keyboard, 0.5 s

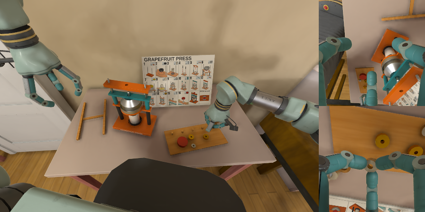R 252 525 346, 0 100 -1, -99 1 16, 15, tips 0 -17 132, 13 7 132, -13 8 132. L -302 262 296, 0 100 0, -63 0 78, 68, tips 0 42 147, 37 -21 147, -37 -21 147. Base. Camera 600, 0 73 68, 100 0 0

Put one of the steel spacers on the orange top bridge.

R> a100 r82 w20 e8 x14
